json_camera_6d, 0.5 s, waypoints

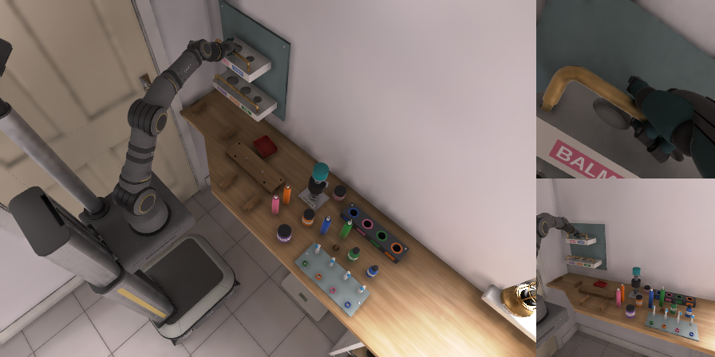R -145 -474 1269, 6 14 99, 75 -66 5, 0, tips 46 84 65, 19 38 47, 4 38 45. Base. Camera 1223, 1 -52 -86
{"arm": {"position": [-0.145, -0.474, 1.269], "rotation": [-0.659, -0.739, 0.143, 0.751, -0.659, 0.053], "gripper": 0.000, "thumb": [0.046, 0.084, 0.065], "index": [0.019, 0.038, 0.047], "middle": [0.004, 0.038, 0.045]}, "base": [0.000, 0.000, 0.000]}

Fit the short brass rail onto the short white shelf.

{"arm": {"position": [-0.146, -0.472, 1.275], "rotation": [-0.659, -0.737, 0.150, 0.750, -0.659, 0.057], "gripper": 0.000, "thumb": [0.046, 0.084, 0.065], "index": [0.019, 0.040, 0.045], "middle": [0.004, 0.041, 0.044]}, "base": [0.000, 0.000, 0.000]}
